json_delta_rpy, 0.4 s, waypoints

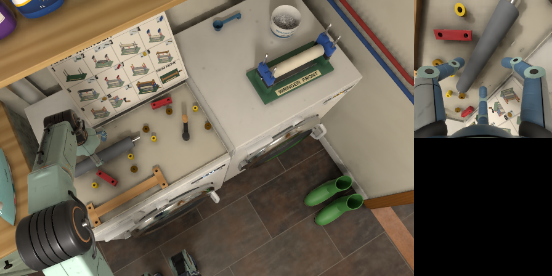R 551 -86 90, 0 1 -100, 100 -1 0, 76, tips 0 -46 146, 39 23 147, -40 23 147. Base. Camera 124 -278 1125, 25 -15 -96, -51 -86 0

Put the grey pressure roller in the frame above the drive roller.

{"arm": {"position": {"x": -3.3, "y": -2.4, "z": -66.4}, "rotation": {"roll": -0.3, "pitch": -0.4, "yaw": -0.5}, "grip": 0.54, "thumb": {"thumb_x": 0.0, "thumb_y": -0.2, "thumb_z": 0.0}, "index": {"index_x": 0.3, "index_y": 0.2, "index_z": 0.0}, "middle": {"middle_x": -0.3, "middle_y": 0.2, "middle_z": 0.0}}, "base": {"forward": 0.0, "left": -0.2, "turn_left": 0.0}}
